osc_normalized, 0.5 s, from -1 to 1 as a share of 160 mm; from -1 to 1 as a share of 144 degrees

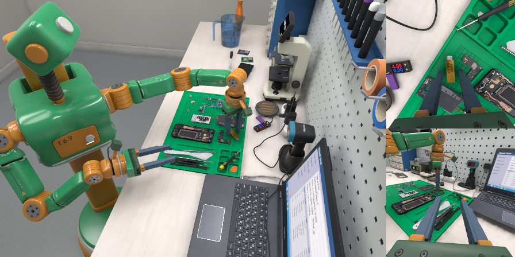R 312 228 852, 18 98 -10, 98 -18 0, 42. L 294 503 782, 3 0 -100, -9 -100 -1, 32. Camera 833 9 1514, -61 36 -70, 54 84 -3

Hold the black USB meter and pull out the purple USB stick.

[0.000, 0.000, 0.000, 0.000, 0.000, 0.000, -0.05, 0.040, 0.115, 0.167, 0.056, -0.070, 0.182, 0.00]
